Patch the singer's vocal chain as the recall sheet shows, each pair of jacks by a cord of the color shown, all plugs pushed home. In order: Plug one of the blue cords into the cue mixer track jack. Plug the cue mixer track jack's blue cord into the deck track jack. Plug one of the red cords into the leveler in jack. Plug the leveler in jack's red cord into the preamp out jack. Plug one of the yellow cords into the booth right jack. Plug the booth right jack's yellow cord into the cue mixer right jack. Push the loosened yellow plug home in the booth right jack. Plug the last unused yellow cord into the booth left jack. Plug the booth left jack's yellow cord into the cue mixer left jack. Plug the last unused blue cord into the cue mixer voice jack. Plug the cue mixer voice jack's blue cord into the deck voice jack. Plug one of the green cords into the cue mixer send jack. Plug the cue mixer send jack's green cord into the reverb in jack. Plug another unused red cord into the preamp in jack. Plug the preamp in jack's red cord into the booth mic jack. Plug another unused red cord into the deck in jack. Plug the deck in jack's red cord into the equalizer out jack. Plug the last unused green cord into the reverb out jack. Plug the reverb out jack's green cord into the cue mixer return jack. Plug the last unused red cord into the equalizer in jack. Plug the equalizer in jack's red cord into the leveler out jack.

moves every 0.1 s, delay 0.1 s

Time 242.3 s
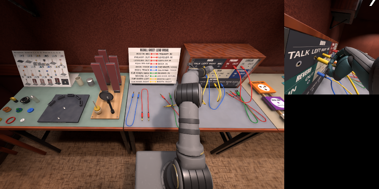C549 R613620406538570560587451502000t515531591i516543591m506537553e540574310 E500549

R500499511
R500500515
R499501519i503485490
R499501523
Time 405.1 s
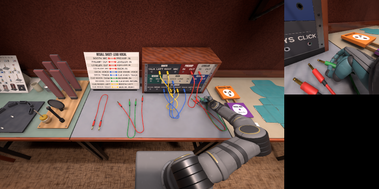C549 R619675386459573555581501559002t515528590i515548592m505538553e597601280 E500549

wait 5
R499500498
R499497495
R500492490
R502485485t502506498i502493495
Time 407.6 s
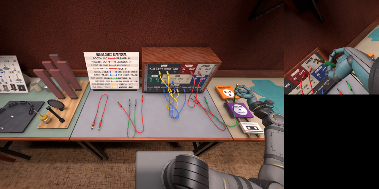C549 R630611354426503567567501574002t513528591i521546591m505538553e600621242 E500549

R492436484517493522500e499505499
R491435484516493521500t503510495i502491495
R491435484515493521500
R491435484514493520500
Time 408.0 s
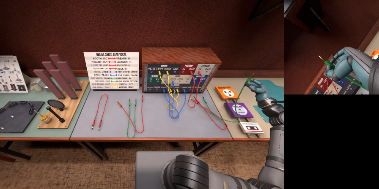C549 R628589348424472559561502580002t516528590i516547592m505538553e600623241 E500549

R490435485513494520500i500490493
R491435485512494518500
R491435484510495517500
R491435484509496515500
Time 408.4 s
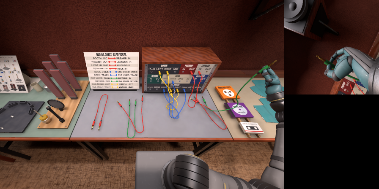C549 R625566342429447547554503584002t516528590i517547592m505538553e600621240 E500549

R491435484507497511500e502480498
R491435484504498507500e502476499
R491435484502499504500
R492436484
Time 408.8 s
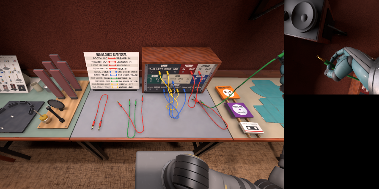C549 R623545337436434539550503586002t516528590i517547592m505538553e601615239 E500549

R492442485
R493451488
R495462491
R497472494
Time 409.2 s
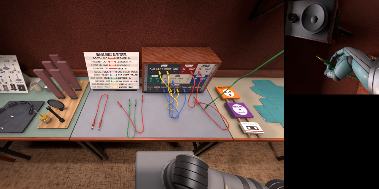C549 R620525331437433539550503587002t516528590i517547592m505538553e600603238 E500549

R498482497
R498489498
R498494500
R499497500t502508496i500491494
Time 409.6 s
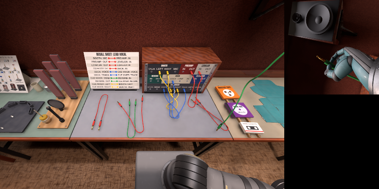C549 R620518330437433539550503587002t516528590i517547592m505538553e599597238 E500549

Rt502505498i500495497
Rt501504499i501496498
hold
Rt500504498
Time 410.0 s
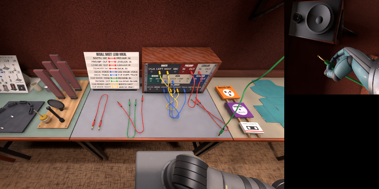C549 R619517329437433539550503587002t517528590i516548592m505538553e599597238 E500549

hold
hold
hold
hold
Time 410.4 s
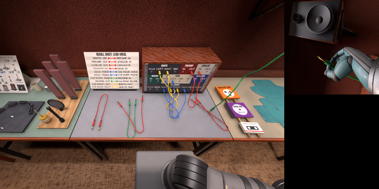C549 R619517329437433539550503587003t516528590i516548592m505538553e599597238 E500549

R499500502
hold
hold
hold
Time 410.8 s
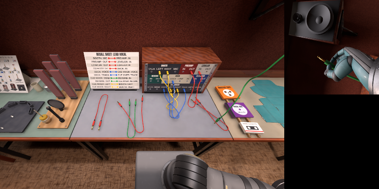C549 R619517329437433539550503587003t516528590i516548592m505538553e599597238 E500549

hold
hold
hold
hold
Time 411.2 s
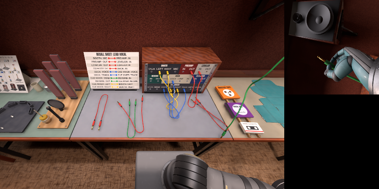C549 R619517329437433539550503587003t516528590i516548592m505538553e599597238 E500549

hold
hold
hold
hold
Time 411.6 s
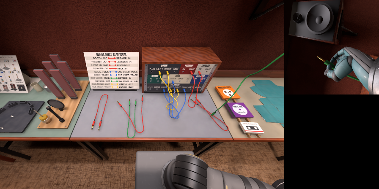C549 R619517329437433539550503587003t516528590i516548592m505538553e599597238 E500549

hold
Rt500504499i501495497
hold
hold
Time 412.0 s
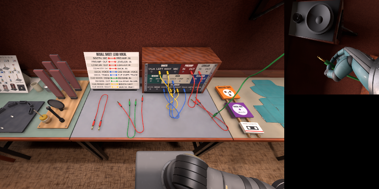C549 R619517329437433539550503587003t516528590i516548592m505538553e599597238 E500549

hold
hold
hold
hold
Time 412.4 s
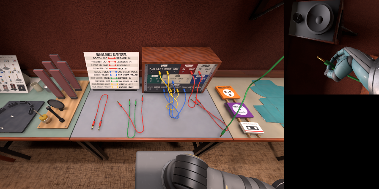C549 R619517329437433539550503587003t516528590i516547592m505538553e599597238 E500549

hold
hold
hold
hold
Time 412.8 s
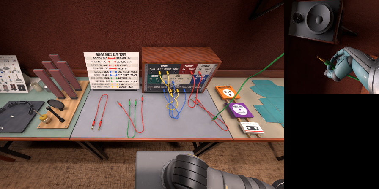C549 R619517329437433539550503587003t516528590i516547592m505538553e599597238 E500549

hold
hold
hold
hold
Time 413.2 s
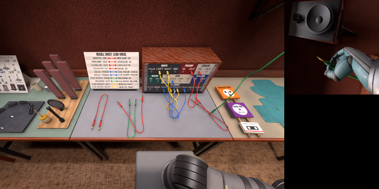C549 R619517329437433539550503587003t516528590i516547592m505538553e599597238 E500549

hold
hold
hold
hold
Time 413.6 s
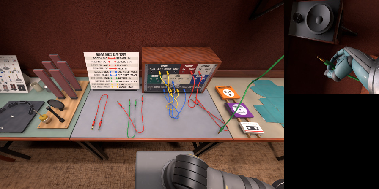C549 R619517329437433539550503587003t516528590i516547592m505538553e599597238 E500549

hold
hold
hold
hold
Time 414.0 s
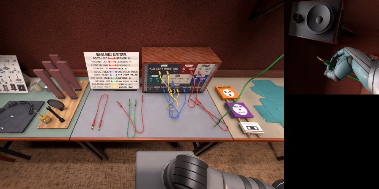C549 R619517329437433539550503587003t516528590i516547592m505538553e599597238 E500549

hold
hold
hold
hold
